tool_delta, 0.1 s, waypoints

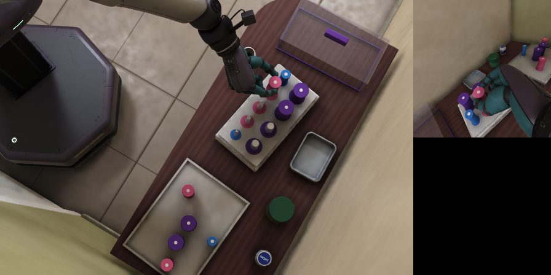R 159 1296 357, 76 65 -4, -6 0 -100, 13, tips 15 27 124, 15 65 125, 6 45 63, -10 43 56, -22 42 51. Base. Camera 1463, 0 98 17, 100 0 0

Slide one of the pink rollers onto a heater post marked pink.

R503496504500500500487t501514496i502486496m500500500r499500501l500500500
